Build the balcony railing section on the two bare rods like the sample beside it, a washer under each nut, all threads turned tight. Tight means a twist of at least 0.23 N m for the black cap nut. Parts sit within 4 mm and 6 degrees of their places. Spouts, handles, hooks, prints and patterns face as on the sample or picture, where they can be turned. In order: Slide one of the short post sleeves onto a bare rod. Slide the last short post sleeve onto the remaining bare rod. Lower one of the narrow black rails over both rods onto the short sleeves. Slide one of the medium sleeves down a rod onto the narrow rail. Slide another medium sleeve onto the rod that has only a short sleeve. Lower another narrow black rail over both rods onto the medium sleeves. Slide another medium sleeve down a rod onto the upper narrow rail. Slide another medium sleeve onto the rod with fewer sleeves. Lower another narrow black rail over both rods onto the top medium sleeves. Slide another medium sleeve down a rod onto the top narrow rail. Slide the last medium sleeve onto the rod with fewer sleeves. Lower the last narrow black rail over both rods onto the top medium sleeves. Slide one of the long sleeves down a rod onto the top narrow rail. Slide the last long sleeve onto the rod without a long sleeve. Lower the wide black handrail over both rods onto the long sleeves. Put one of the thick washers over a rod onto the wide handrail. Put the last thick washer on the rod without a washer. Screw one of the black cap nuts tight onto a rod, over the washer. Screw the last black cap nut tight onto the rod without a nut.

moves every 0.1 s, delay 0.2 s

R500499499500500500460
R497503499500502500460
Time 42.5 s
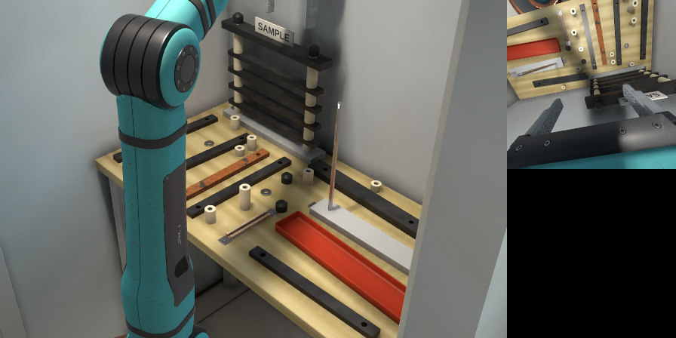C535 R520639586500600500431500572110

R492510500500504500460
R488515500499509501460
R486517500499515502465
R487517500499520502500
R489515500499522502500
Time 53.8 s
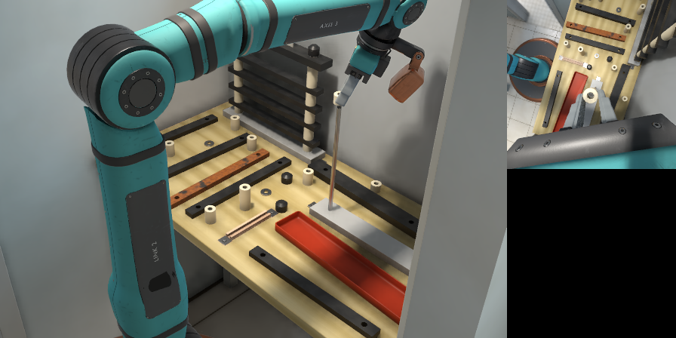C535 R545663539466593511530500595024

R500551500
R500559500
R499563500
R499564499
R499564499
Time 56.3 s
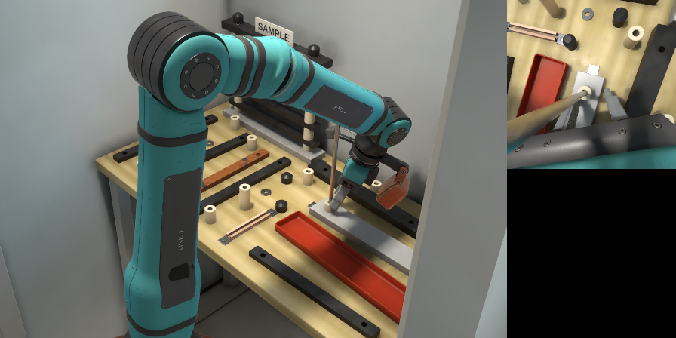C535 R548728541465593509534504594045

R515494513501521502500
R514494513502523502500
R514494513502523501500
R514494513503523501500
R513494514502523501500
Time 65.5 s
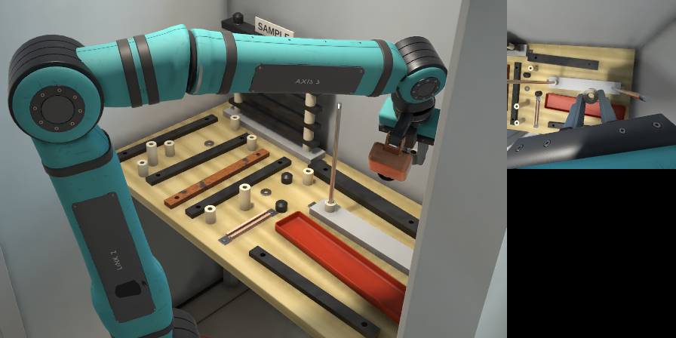C535 R576671502518593531587500451024

R523467463
R518483470
R512497479
R506505489
R502507496
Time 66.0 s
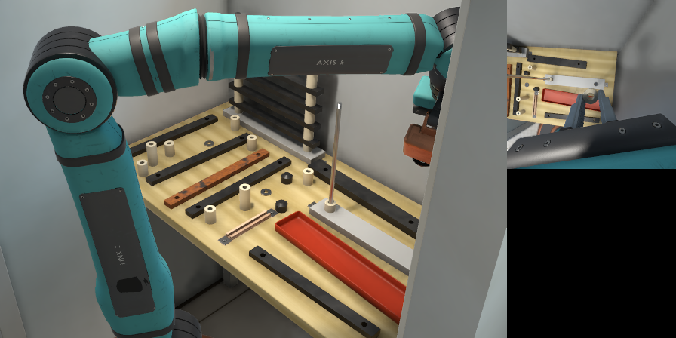C535 R585656487517593532587500451024

R499507499
R499506500
hold
hold
hold
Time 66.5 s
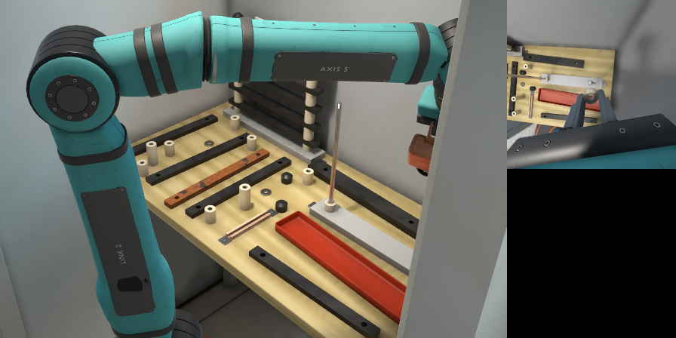C535 R586659485518593531587500451024

hold
R503501508
R507502514
R508505516
R505506511
R501506506
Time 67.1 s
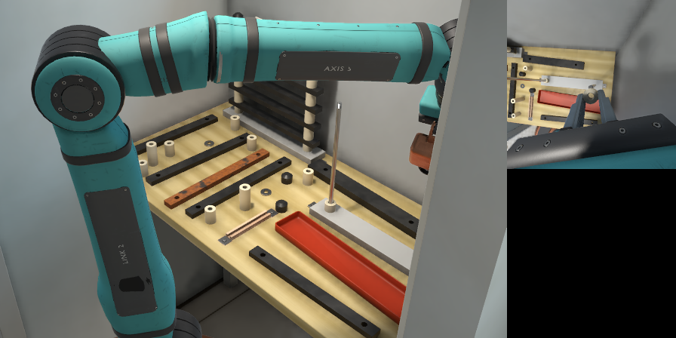C535 R588660488518593531587500451024

R500506502
R499509500
R499514499
R499526499
R499538500
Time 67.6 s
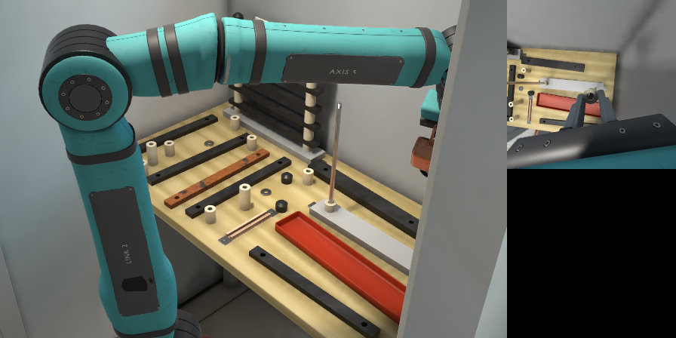C535 R589664491518593531587500451024

R499551500
R499558500
R499563500
R498564500
R498565500
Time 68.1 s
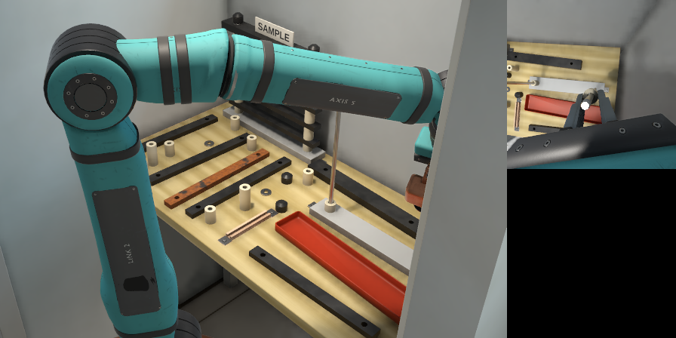C535 R589684491518593532587500451024

R498564499
R499564499
R499563499
R499556500
R499547500
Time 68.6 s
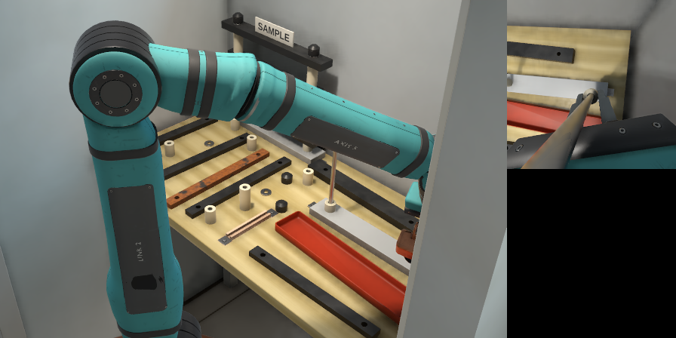C535 R589714491518593532587500451024

R499532500
R499520500500500500522
R499508499
R499502499
hold
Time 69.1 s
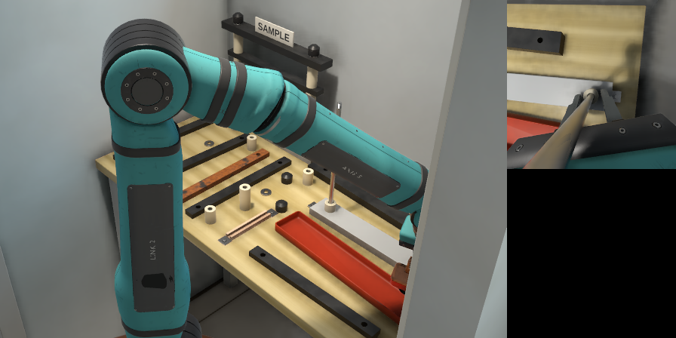C535 R589731491518593532587500451044

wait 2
R501496501501500502500
R502494500502500503500
R500493493502501503500
R495494486501503502500
R489495481500506501500
